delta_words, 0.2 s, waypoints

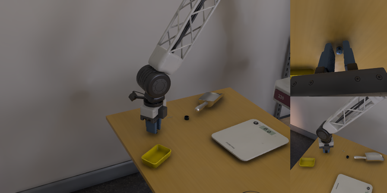R 22 682 1027, 0 100 0, 52 0 86, 20. Camera 704, -1 47 88, 100 1 0

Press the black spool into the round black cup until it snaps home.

R down 1 tipaway 0
